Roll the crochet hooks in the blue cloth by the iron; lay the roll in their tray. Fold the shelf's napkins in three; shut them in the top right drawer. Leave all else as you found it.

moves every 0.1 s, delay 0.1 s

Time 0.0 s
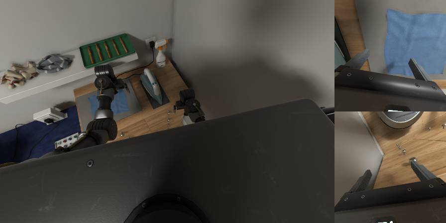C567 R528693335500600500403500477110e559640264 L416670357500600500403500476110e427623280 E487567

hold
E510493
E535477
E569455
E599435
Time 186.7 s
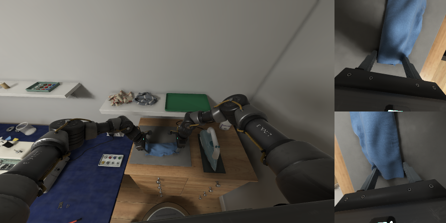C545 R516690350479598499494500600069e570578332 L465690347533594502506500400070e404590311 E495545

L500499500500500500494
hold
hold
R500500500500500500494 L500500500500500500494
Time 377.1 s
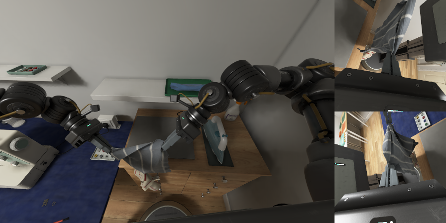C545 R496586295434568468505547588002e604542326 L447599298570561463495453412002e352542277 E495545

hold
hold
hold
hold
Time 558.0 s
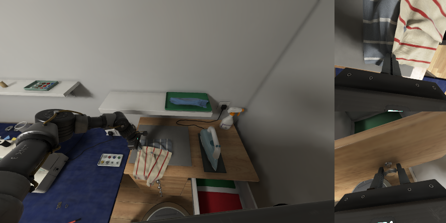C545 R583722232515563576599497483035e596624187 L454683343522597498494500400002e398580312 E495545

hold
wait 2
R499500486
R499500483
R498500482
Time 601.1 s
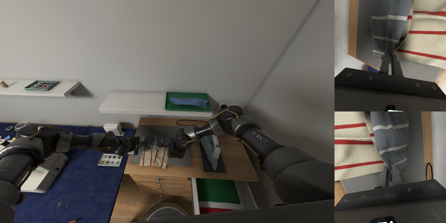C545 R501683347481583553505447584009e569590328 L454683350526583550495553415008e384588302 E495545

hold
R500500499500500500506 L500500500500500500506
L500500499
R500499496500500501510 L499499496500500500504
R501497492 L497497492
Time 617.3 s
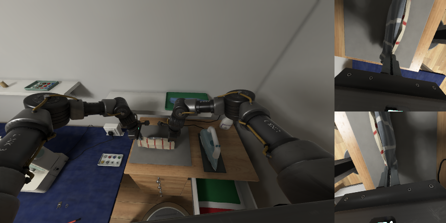C545 R503663347484599505507496600005e570573333 L456663349517598502494503400003e400565317 E495545

R500491499500500499500 L499491499500500501500
R500495499 L500496499
L500499500
hold
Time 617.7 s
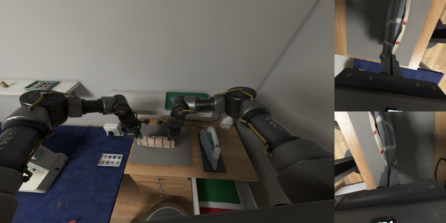C545 R503659346485599505507496600005e569570334 L456660349516599502494503400003e400562317 E495545

hold
hold
hold
hold
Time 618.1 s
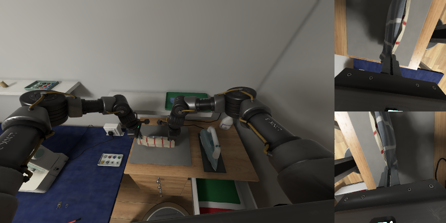C545 R503660346485599505507496600005e569570334 L456660349516599502494503400003e400562317 E495545

hold
hold
hold
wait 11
R500493499500498500500 L499492497500498501500
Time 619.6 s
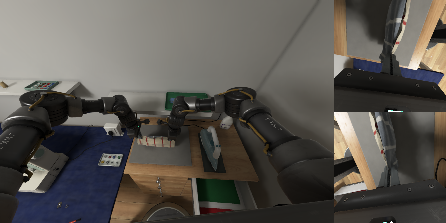C545 R503660346485599505507496600005e569570334 L456660349516599502494503400003e400562317 E495545

R500485499500496499500 L499485493500496501500
R499477498500494498500 L499477489500494501500
R498473496500493498500 L498473485500493502500
R497471495500492498500 L498471482500492502500
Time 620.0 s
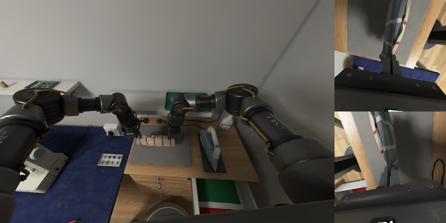C545 R502653346486599504500496600005e569564334 L456653346515599503500503400003e397557316 E495545

R498472494500491499500 L498472481500491502500e492479497
R498474493500491499500 L499474480500491501500
R498475493500491499500e496473502 L499475478499491501500
R498476491500490499500e496469501 L500476476499491501500
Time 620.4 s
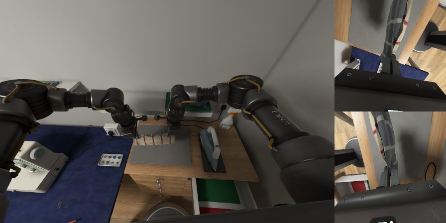C545 R502643344487599503489496599005e568558335 L455643339513599505511504401003e394551316 E495545

R498477490499490499500e497473500 L500478475500491500500
R498478489499491500500e499480499 L501479474500491500500
R499481488500491500500e500485499 L502481474500491500500
R499486489500492500500e500486499 L502485478499492500500
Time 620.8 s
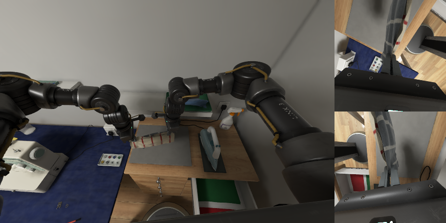C545 R501633340487599500476497597005e567546335 L455633329512599507524504403003e391545314 E495545

R500490492500495500500e500487499 L502490484499494500500
R500495496500497500500e499491499 L501496490
L500498497
hold
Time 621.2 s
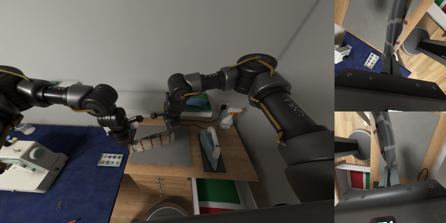C545 R500628336487599500468496595005e567541335 L456628321511599507532503405003e391541314 E495545

hold
hold
hold
B500500499
B500500497
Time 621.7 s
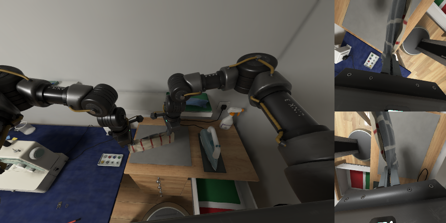C545 R500628336487599500468496595005e567541335 L456628321511599507532503405003e391541314 E495545

B500500494
B500500492
B500500491
B500500490
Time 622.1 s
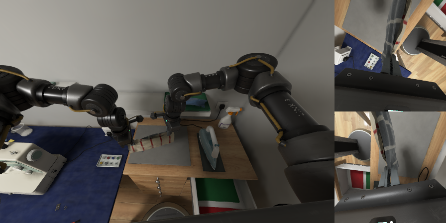C545 R500628336487599500468496595005e567541335 L456628321511599507532503405003e391541313 E495545

B500500488
B500500487
B500500486
B500500485
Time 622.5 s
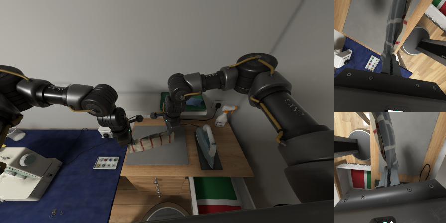C545 R500628336487599500468496595005e567541335 L456628321511599507532503405003e391541313 E495545

B500500484
B500500483
B500500483
B500500483
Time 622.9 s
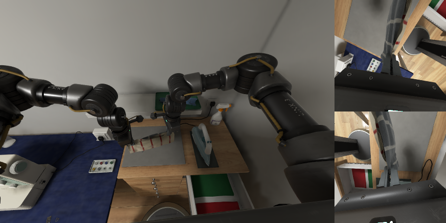C545 R500628336487599500468496595005e566541335 L456628321511599507532503405003e390541313 E495545

B500500483
B500500482
B500500483
B500500484
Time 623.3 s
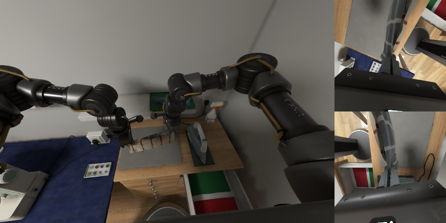C545 R500628336487599500468496595005e566541335 L456628321511599507532503405003e390541313 E495545

B500500485
B500500485
B500500487
B500500488
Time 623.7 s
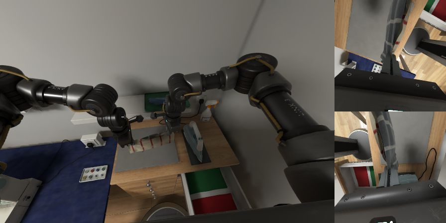C545 R500628336487599500468496595005e566541335 L456628321511599507532503405003e391541313 E495545

B500500489
B500500491
B500500493
B500500495
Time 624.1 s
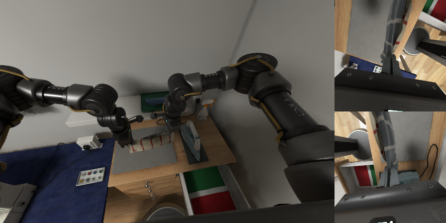C545 R500628336487599500468496595005e567541335 L456628321511599507532503405003e391541313 E495545

B500500496
hold
hold
B500500498
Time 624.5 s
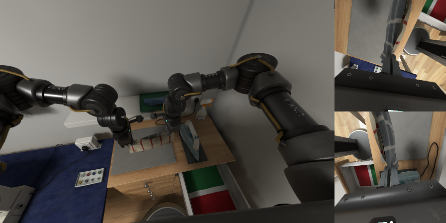C545 R500628336487599500468496595005e567541335 L456628321511599507532503405003e391541313 E495545

B500500496
B500500494
B500500493
B500500491
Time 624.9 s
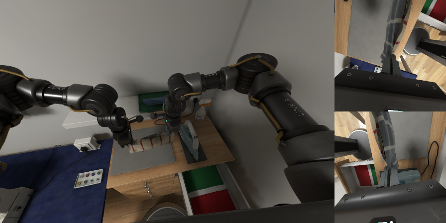C545 R500628336487599500468496595005e567541335 L456628321511599507532503405003e391541313 E495545

B500500489
B500500488
B500500487
B500500486
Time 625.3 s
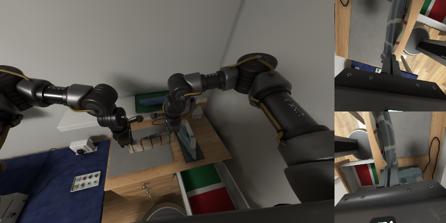C545 R500628336487599500468496595005e567541335 L456628321511599507532503405003e391541313 E495545

B500500484
B500500483
B500500483
B500500483
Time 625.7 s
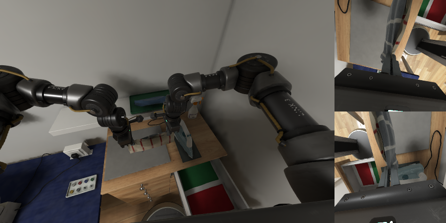C545 R500628336487599500468496595005e566541335 L456628321511599507532503405003e390541313 E495545

B500500483
B500500483
B500500483
B500500483
